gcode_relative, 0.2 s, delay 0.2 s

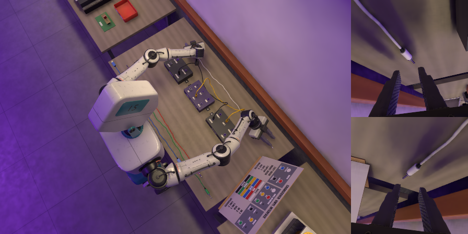R 699 -375 59, 33 -67 -67, 90 44 0, 36. L 671 454 59, 21 71 -67, -96 28 0, 36. Base. Camera 139 -371 1459, 11 29 -95, 84 -53 -6

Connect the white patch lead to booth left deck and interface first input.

T1 G91 G1 X0.8 Y1.5 Z-6.2
T2 G91 G1 X1.0 Y0.5 Z-5.8 A0.0 B0.0 C0.0 S32.5
